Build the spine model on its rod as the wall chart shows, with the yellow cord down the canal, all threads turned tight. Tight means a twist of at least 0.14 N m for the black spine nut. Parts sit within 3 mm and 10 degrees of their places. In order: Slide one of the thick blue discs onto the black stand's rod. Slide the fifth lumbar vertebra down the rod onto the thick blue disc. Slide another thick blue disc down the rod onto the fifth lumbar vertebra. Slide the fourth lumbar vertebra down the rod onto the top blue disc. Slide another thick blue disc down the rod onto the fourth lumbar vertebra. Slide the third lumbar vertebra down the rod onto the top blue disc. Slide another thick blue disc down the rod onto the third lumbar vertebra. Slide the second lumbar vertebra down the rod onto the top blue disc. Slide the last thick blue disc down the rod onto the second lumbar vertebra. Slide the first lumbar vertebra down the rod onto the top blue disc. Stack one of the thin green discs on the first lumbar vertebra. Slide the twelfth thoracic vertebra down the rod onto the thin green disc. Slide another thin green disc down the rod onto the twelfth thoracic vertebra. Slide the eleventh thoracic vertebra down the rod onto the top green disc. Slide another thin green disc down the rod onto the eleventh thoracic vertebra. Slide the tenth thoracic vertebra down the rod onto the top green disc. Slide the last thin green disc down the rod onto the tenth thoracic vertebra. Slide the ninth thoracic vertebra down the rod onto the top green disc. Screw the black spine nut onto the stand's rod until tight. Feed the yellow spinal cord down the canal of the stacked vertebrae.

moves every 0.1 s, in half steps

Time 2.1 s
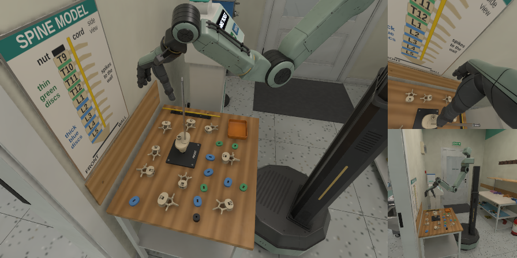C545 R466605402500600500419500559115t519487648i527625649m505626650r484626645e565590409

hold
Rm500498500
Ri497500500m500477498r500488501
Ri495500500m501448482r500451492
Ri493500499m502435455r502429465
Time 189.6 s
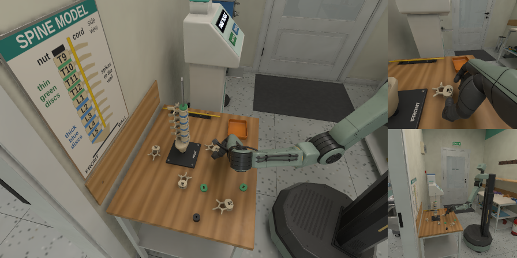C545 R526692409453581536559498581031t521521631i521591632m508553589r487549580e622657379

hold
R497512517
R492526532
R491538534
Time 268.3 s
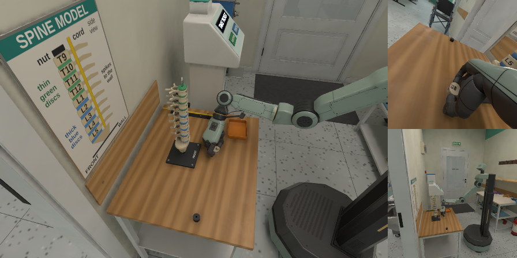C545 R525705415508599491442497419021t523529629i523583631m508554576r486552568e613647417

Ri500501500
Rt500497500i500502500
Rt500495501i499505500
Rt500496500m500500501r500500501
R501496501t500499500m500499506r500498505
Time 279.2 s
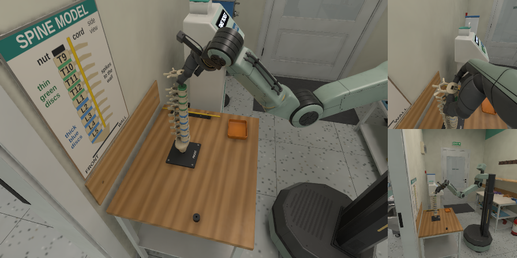C545 R487599412443581515523498597018t522530629i523581631m508554576r486552568e583609380

hold
hold
R500510500
R500520500
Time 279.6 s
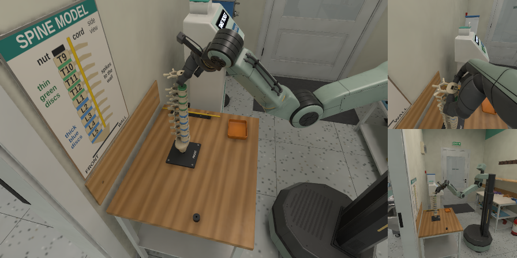C545 R487600412443581515523498597018t522530629i523581631m508554576r486552568e584610380

R500524500
R501522501
R501522501
R500522500t500505498i501494498
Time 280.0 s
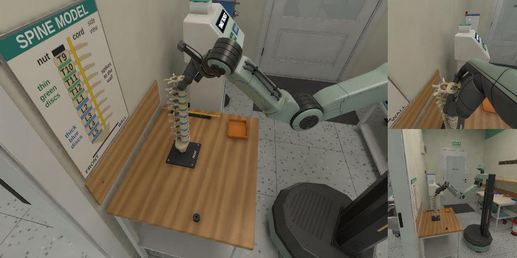C545 R488605412443581515523498597018t522530629i523581631m508554576r486552568e585613381

R500516500t500502499i500498499
R500506500t500499500i500501500
hold
R499502501t500498500
Ri500501500
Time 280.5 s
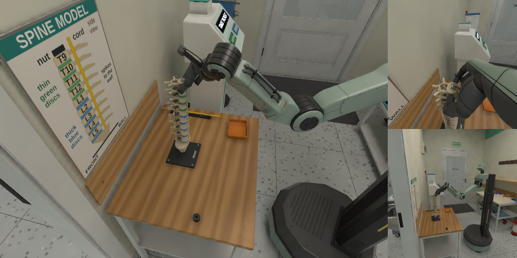C545 R487607412443581515523498597021t522528629i523583631m508554576r486552568e586615381

Rt500496500i500503500
R500500500t500496500i499504500
Rm500500501r500500501
R504498499t500501500m500499506r500498505
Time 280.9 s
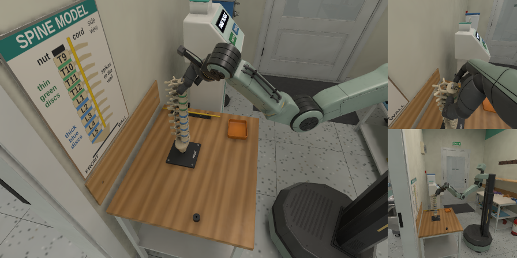C545 R487607412443581515523498597027t522524629i522587631m508554576r486552568e586615381

R521490496m500500507r500499506
R538484491i500498500m500499512r501497511
R548488484501492501500t500502500i500499500
R549502476503484500500t500503499i500497499m500499505r500498505
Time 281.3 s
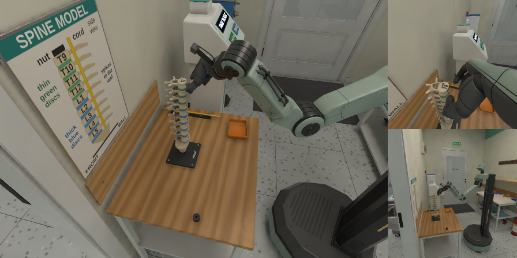C545 R496605409441580513518498598023t522527629i522586631m508552589r487549579e588620380

R536524468501476499500t500501500i500498500m500500502
R518542464502468496500
R511552462502464493500t500503499i500496499m500500499r500500499
R508552462500464492500t501500500i500499500m500501500r501500500
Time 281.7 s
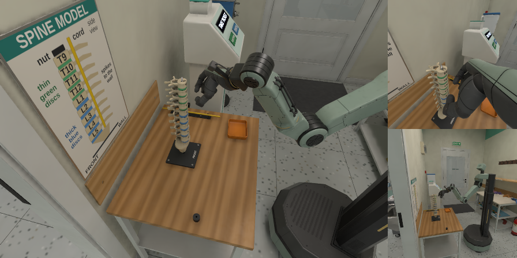C545 R500614401443582499494496600019t522529628i523582630m508552589r486548579e596632379

R506550461502466490500t500502499i500497499m500500499r500500499
R505552459500466489500t500500501i500502500m500500501r500500501
R502552459502466487500
R499550462503466489500
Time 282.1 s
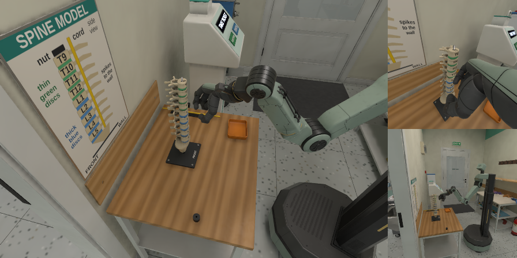C545 R501626391452587487467496594019t522530629i523583630m508552589r486548580e602639380

R498550463503466489500
R499552465503466489500
R498550463504466490500
R498552463506466489500
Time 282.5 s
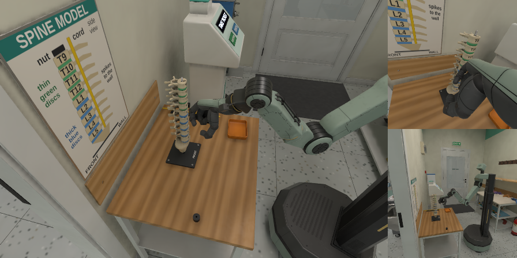C545 R501637382465591479444497583019t522530629i523584630m508552590r486548580e606644380

R497550462506468489500
R497550462506468492500
R498550463507466493500
R498550463507466493500
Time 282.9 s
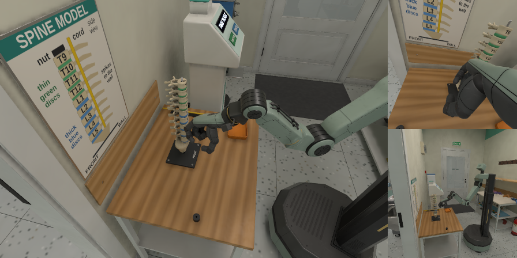C545 R501649373477595477424497565019t522530629i523584630m508552590r486548580e609647380

R498550463507466493500
R498552463509466492500
R497552462510466493500
R498550460509466495500
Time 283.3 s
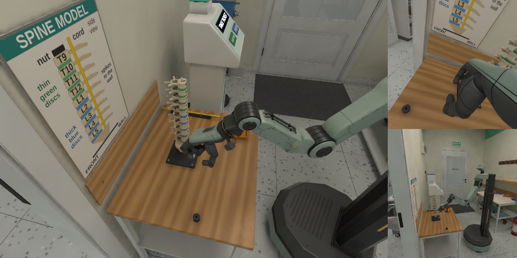C545 R501661365489597480409499542019t522530629i523584630m508552590r486548580e611648380

R499550462509466497500
R499550462509466497500
R501552460510466496500
R501550460511468497500
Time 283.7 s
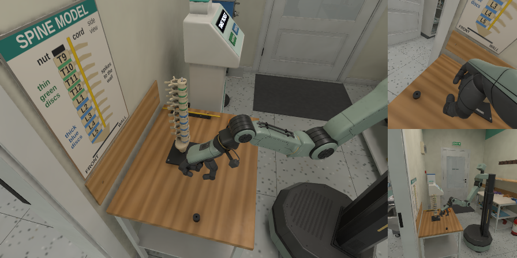C545 R501673356497599486401499517019t522530629i523584630m508552590r486548580e612649379

R502550462510468499500
R502552462508466500500
R502552462510466502500
R502550462510466502500
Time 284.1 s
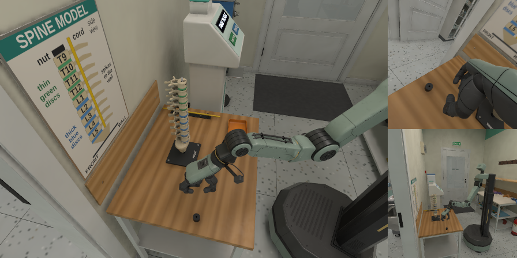C545 R502684348500600494400499490019t522530629i523584630m508552590r486548580e613650377

R504546463510468502500
R504542466510472502500
R502534473507478502500
R500522483504484502500
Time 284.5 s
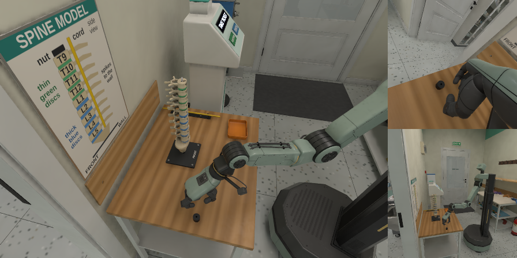C545 R502693341500600501404500471019t522530629i523584630m508552590r486548580e613649375

R502510493
hold
R500500500
hold
R499502499
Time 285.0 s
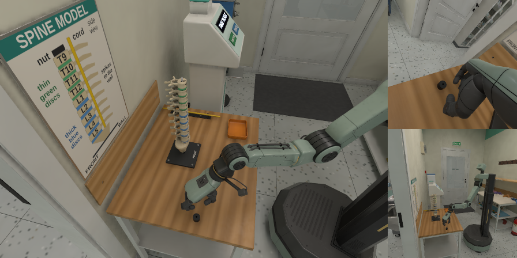C545 R503694341500600501405500469019t522530629i523584630m508552590r486548580e613649375

R493510484
R486522471497500500500
R484534469
R488542473
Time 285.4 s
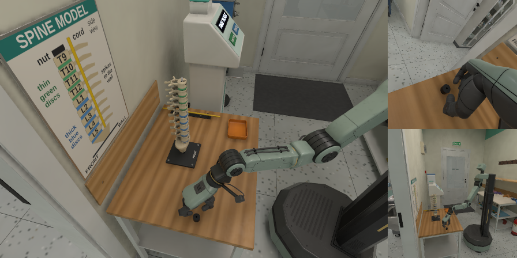C545 R500699336500600500405500469019t522530629i523584630m508552590r486548580e610646372

R495540486
R499530496499502501500t500502499i500499500
R500518500t500506500i500495501
R500508500t500509500i501492501
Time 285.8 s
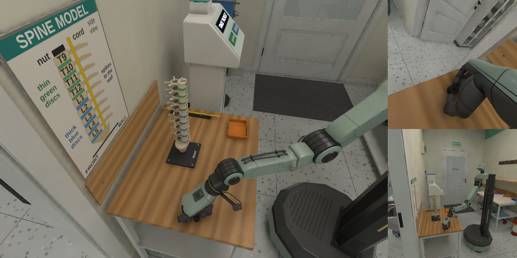C545 R499706334500600500405500470017t522531629i523582630m508552590r486548580e609645371

Rt500509500i501490500
Rt500499499i500499499m500500499r500500499
Rt500500498i500498497m500500497r500500497
R501502501m500500496r500500496
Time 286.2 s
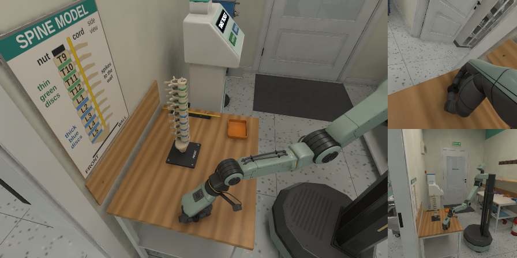C545 R499706334500600499405500470011t522535628i523578630m508552588r486548579e609645371

Rt501504499i501497499m500500496
Rm500500496r500500496
Ri500497500m500500496
Rt500503499i500496499m500500496r500500497
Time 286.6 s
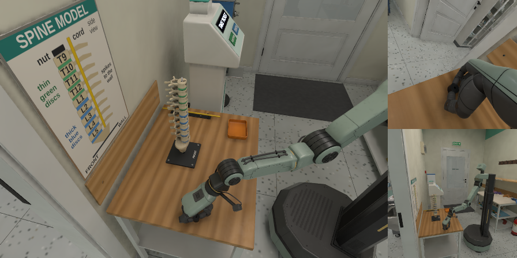C545 R499706334500600499405500470010t523536628i524577630m508553583r486548574e609646371

R500498500m500500496r500501497
R500490500t500504499m500500496r500501497
R500478500m500500496r500501497
R500468500m500501497r500501497
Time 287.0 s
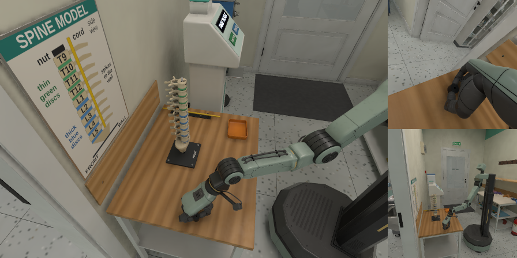C545 R499704334500600499405500470010t522536628i523577630m508553578r486549570e610646371

R500460500
R500460500
R500466500m500501499r500502499
R500480500
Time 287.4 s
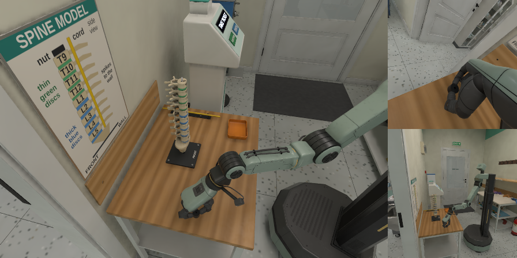C545 R499696334500600499405499470010t522536628i523577630m508554576r486551568e609645371

hold
hold
hold
R500496500
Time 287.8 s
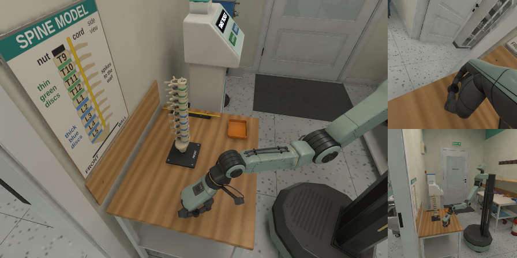C545 R499695334500600500405500470010t522536628i523577630m508554576r486552568e609645371

R500488500e499488501
R500480500e500476500
R501472501e500470500
R501466501e500464500
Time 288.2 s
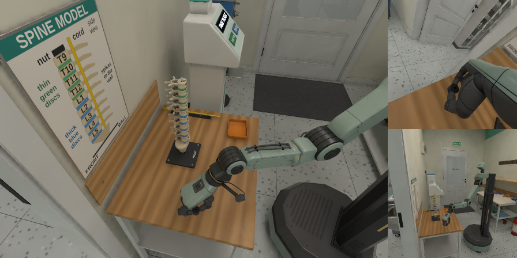C545 R499689334500600500405500470010t522536628i523577630m508554576r486552568e609641371

R500458500e500458500
R500452500e497456500
R500446500e497458500
R500452500e497460500
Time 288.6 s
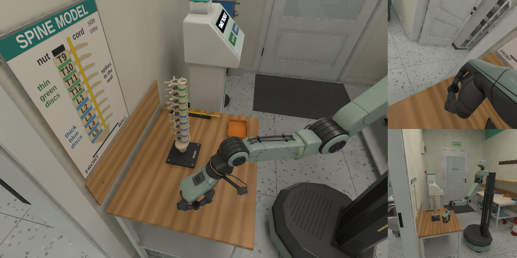C545 R499678334500600499405499470010t522536628i523577630m508554576r486552568e609631371

R500460500e500460500
R501462501e500460500
R500460500e500458500
R500458500e500458500
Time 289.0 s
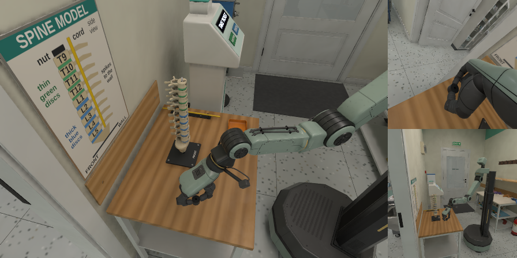C545 R499669334500600499405500470010t522536628i523577630m508554576r486552568e609622371

R500456500e500458500
R500456500e500458500
R500458500e500458500
R500458500e500458500
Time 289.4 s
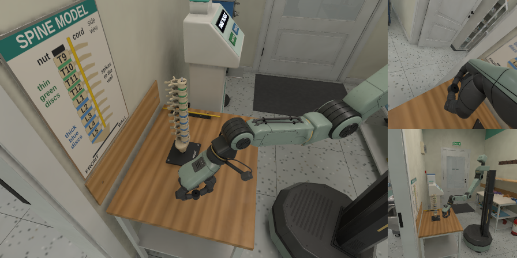C545 R499660334500600499405500470010t522536628i523577630m508554576r486552568e609613371

R501460501e500458500
R501458501e500458500
R500458500e500458500
R500460500e499458499
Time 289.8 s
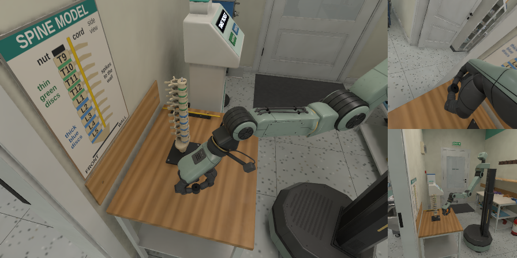C545 R499650334500600499405500470010t522536628i523577630m508554576r486552568e609604371

R500458500e500458500
R500458500e500458500
R500458500e500458500
R500458500e500458500
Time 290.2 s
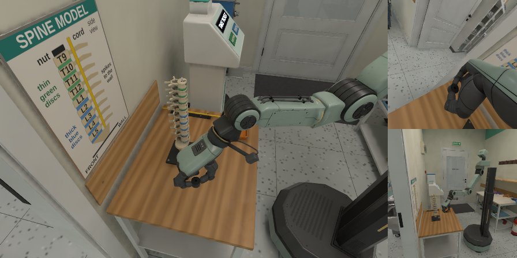C545 R499641334500600499405500470010t522536628i523577630m508554576r486552568e609594371

R500456500e500458500
R500456500e500458500
R501458501e500458500
R501458501e500458500
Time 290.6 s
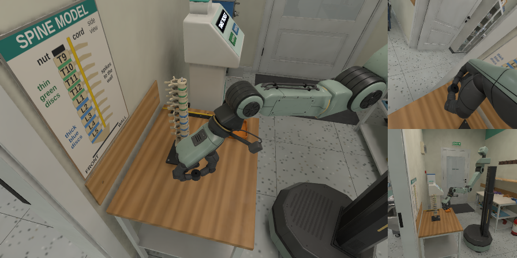C545 R499632334500600500405500470010t522536628i523577630m508554576r486552568e609585371

R500458500e500458500
R500460500e499458499
R500462500e500458500
R500468500e500458500
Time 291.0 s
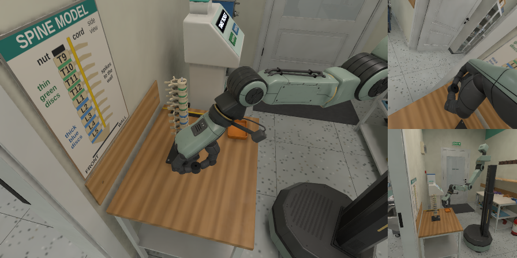C545 R499623334500600499405500470010t522536628i523577630m508554576r486552568e609575371

R500476500e500466500
R501484501e500480500
R501490501
R500496500
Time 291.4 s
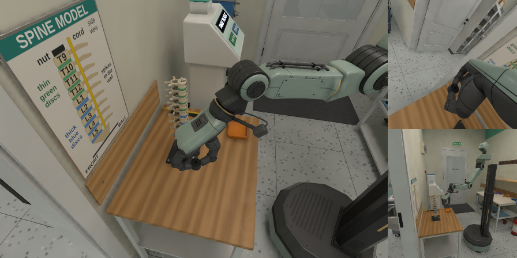C545 R499620334500600499405500470010t522536628i523577630m508554576r486552568e609570371

hold
hold
hold
B504500500
B515500500
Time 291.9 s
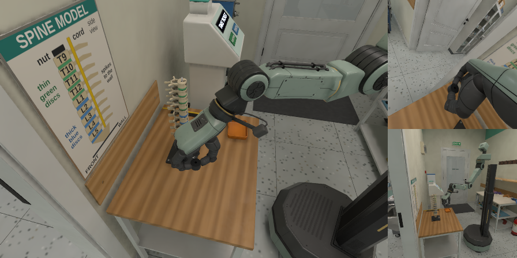C545 R499620334500600500405500470010t522536628i523577630m508554576r486552568e609570372

B528500500
B539500500
B547500500
B550500500
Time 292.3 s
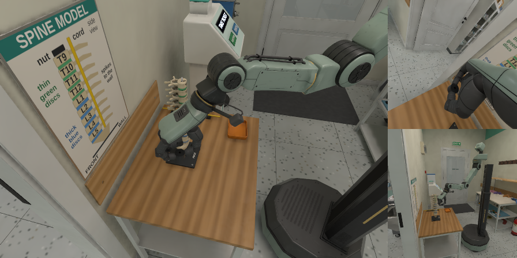C545 R486620344500600500405499470010t522536628i523577630m508554576r486552568e596570381

B547500500
B541500500
B532500500
B519500500
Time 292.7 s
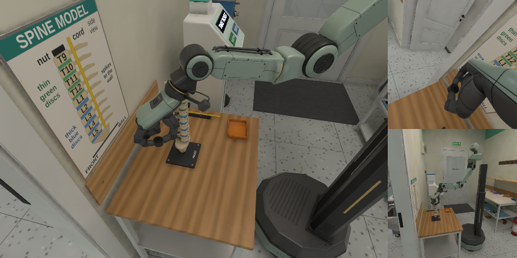C545 R471620355500600499405500470010t522536628i523577630m508554576r486552568e581570393

hold
hold
hold
hold
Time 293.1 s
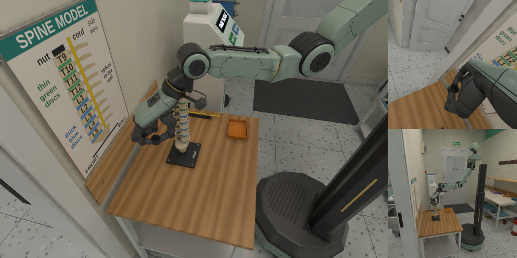C545 R470620356500600500405500470010t522536628i523577630m508554576r486552568e580570393

hold
hold
hold
Rt501504498i500497499
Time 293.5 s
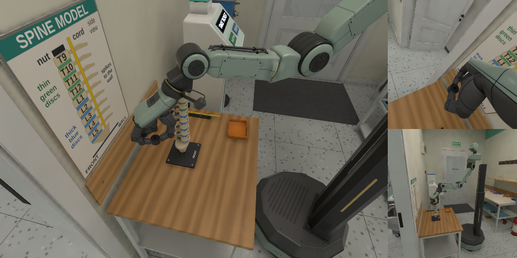C545 R469620356500600499405500470010t522536628i523577630m508554576r486552568e580570394

hold
hold
R502488520500490500500
R508474540500480500500
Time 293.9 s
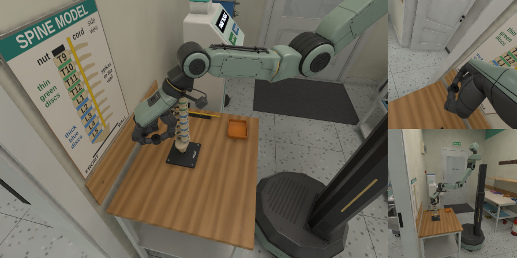C545 R470619357500600500406500467010t523536628i523577630m508554576r486552568e580571395

R514460558499470499500
R517452570499464499500
R517450572499462499500
R518452574500462497500
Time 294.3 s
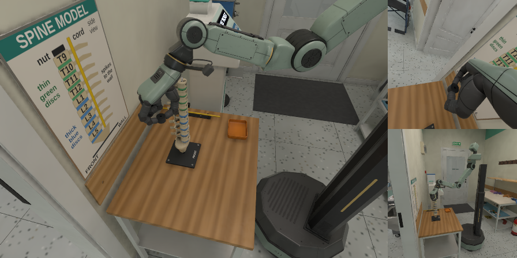C545 R474609372500600499417499444010t523536628i523577630m508554576r486552568e579572404

R518454574500462497500
R520456573500462497500
R523458573500462497500
R523462573500462497500
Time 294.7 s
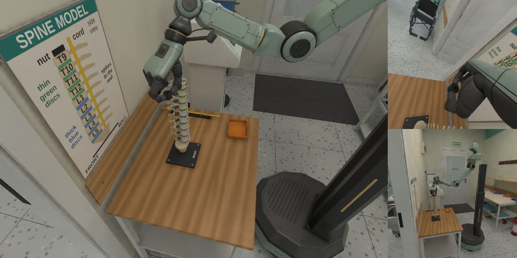C545 R478600388500600500437500423010t523536628i523577630m508554576r486552568e575569414

R524468574499462499500
R524476574499462499500
R524488571500462500500
R523498564501466499500
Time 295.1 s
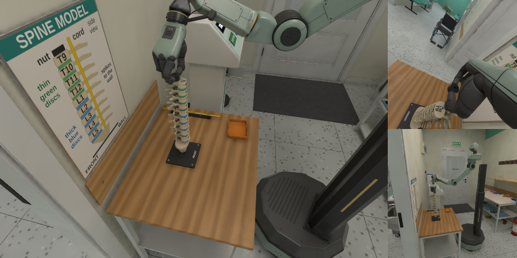C545 R484595404499600499462499408010t523536628i523577630m508554576r486552568e572564423

R519508548500474497500
R515512533499482499500
R508510517
R501502504501498499500
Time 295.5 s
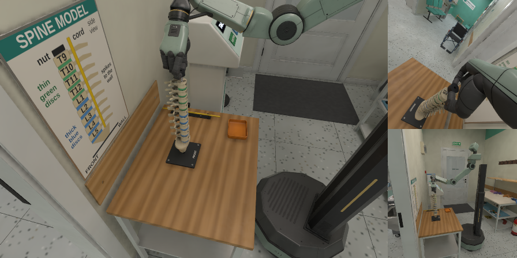C545 R487597412500600499475499403010t523536628i523577630m508554576r486552568e571562428

hold
hold
R503506503
R503512506
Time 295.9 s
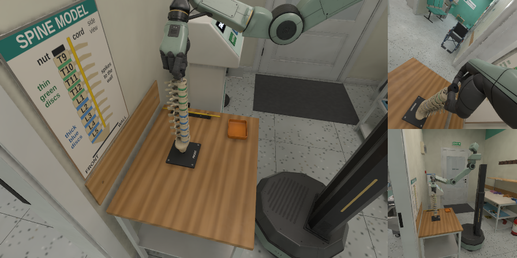C545 R487597412500600500475500403010t523536628i523577630m508554576r486552568e571562428

R501514504
R501510501
hold
R500502500
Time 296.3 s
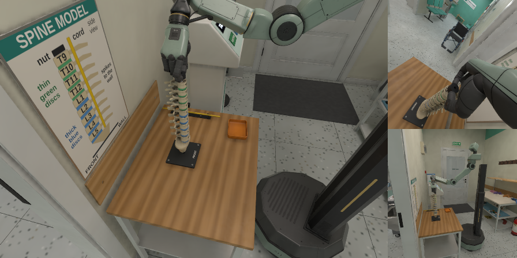C545 R487600412500600500475500403010t523537628i523577630m508554576r486552568e572563428

hold
hold
R500506500t501504499i501495498
R500510500500504500500t501508498i501491497m500499501r500499501
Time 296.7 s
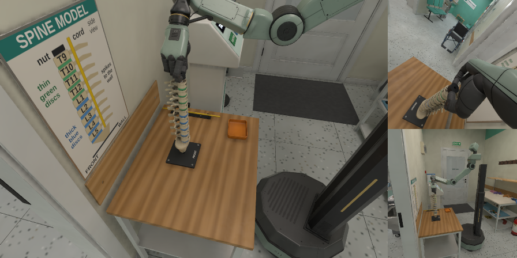C545 R487600412500600500475500403010t523537628i523577630m508554576r486552568e572563428

R501508501500530500500t501510497i502489496r500499500
R501502501500558500500
R501500501500572500500t501511496m500501500r500500499
R501500501500578500500m500501499
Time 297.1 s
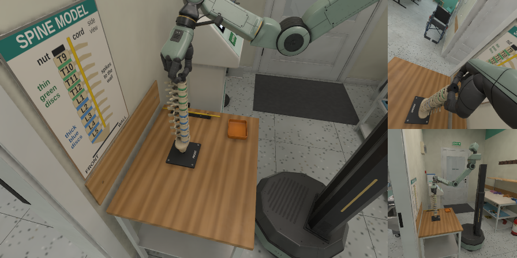C545 R487601412501600500441500419009t523537628i524577631m508554577r486551568e580572426

R501502501501580501500
R501502501501578501500
R501502501500576500500
R500502500500576500500
